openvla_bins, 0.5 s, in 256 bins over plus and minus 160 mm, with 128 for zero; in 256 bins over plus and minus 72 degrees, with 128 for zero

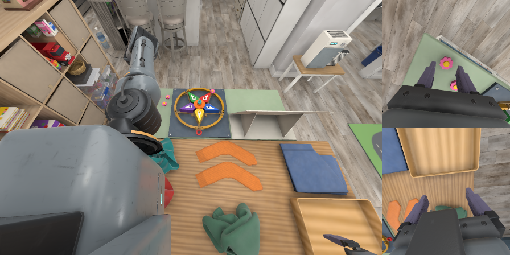R 478 422 413, 14 43 89, 5 90 -44, 94. L -323 -309 983, 0 45 89, 94 -31 16, 50. Base. Head 86 63. Camera 781, 0 -45 -89

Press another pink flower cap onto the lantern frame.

128 128 128 128 128 128 255 127 136 146 128 128 128 136 128 128 128 128 128
